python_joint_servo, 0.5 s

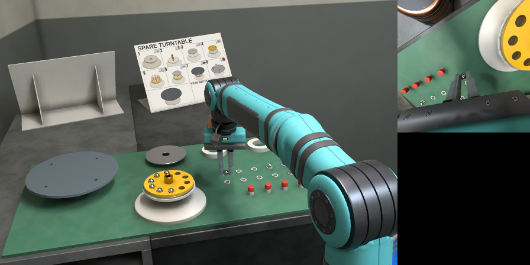R joints 3 4 90 0 86 23, 702 -32 90, 0 0 -100, 43 90 0, 14. Camera -316 416 701, 86 -31 -41, -37 -93 -5
arm.servo_j([0.048, 0.071, 1.570, -0.004, 1.493, 0.397])
arm.gripper.move(0.014)

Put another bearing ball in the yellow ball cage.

arm.servo_j([-0.151, 0.051, 1.544, 0.000, 1.542, 0.774])
arm.gripper.move(0.000)
